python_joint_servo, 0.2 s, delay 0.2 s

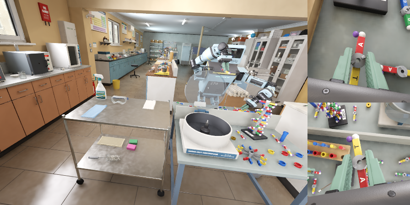R joints 145 29 -71 73 -91 97 28, 623 -169 472, 47 18 -86, 33 -94 -1, 23. L joints 104 55 -89 102 -67 53 -59, 495 161 62, -4 -67 -75, -100 5 1, 23. Torso joints 349. Base. Camera 1831 -689 618, -91 -7 -40, -11 99 6
right.servo_j([2.535, 0.502, -1.247, 1.282, -1.594, 1.699, 0.485])
right.gripper.move(0.023)
left.servo_j([1.822, 0.955, -1.553, 1.789, -1.164, 0.926, -1.023])
left.gripper.move(0.023)
torso.move(0.349)
base.move(0.000, 0.000, 0.000)

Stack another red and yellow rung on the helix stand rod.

right.servo_j([2.537, 0.501, -1.247, 1.280, -1.594, 1.700, 0.484])
right.gripper.move(0.000)
left.servo_j([1.993, 0.908, -1.533, 1.965, -1.242, 0.952, -0.668])
left.gripper.move(0.000)
